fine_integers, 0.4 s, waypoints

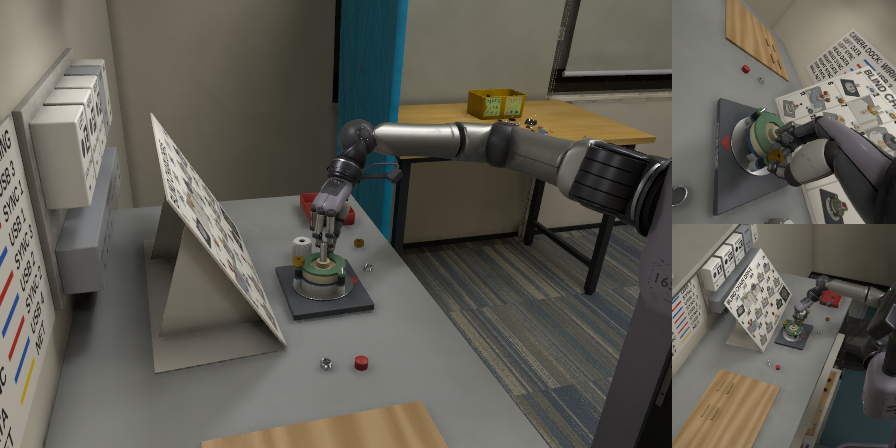R 368 -480 74, 10 5 -99, 89 44 11, 10, tips 11 28 104, 21 49 106, 4 51 105, -8 34 51. Base. Camera 872 263 546, -51 -74 -43, -83 56 4
36762,-47969,7423,16200,26200,1472,952,1072,2793,10384,2114,4943,10569,447,5067,10491,-821,3385,5124,0,0,0

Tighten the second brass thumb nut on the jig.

36755,-47815,7487,25195,17069,1034,0,1579,4785,9687,1820,3811,10171,419,4059,10030,-820,3383,4867,3,0,-4
